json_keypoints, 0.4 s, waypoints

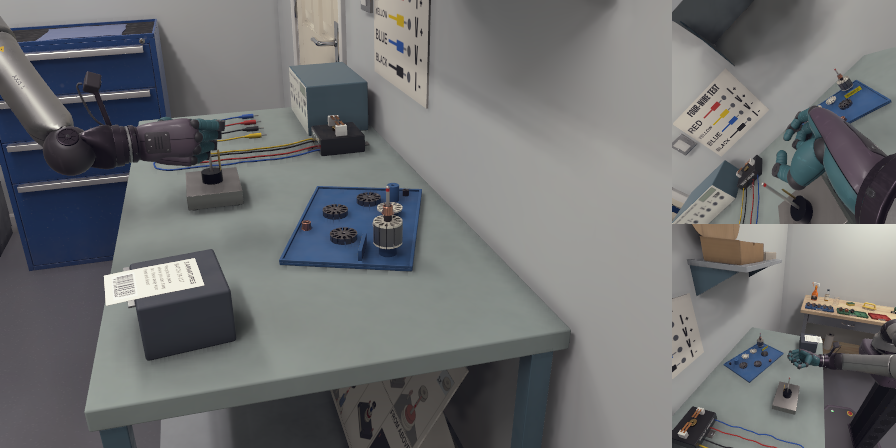R 519 149 158, 73 67 -12, 68 -73 8, 8, tips 18 30 107, 18 63 108, 7 43 74, -10 40 66, -21 39 60. Base. Camera 386 -955 469, 27 86 -42, 95 -32 -4
{"arm": {"points": [431.1, 69.0, 172.8, 509.5, 159.6, 157.3, 528.4, 139.4, 159.5], "thumb": [17.9, 30.5, 106.6], "index": [18.1, 63.2, 107.6], "middle": [6.6, 43.2, 74.1], "ring": [-9.6, 40.3, 66.1], "little": [-21.3, 39.3, 59.6]}, "base": [0.0, 0.0, 0.000]}

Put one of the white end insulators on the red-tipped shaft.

{"arm": {"points": [537.8, 22.6, 218.0, 591.6, 105.3, 148.3, 613.9, 88.3, 151.0], "thumb": [17.9, 30.4, 106.5], "middle": [6.6, 43.2, 74.3], "ring": [-9.6, 40.3, 65.7], "little": [-20.8, 39.4, 59.0]}, "base": [-0.1, -0.1, 0.000]}
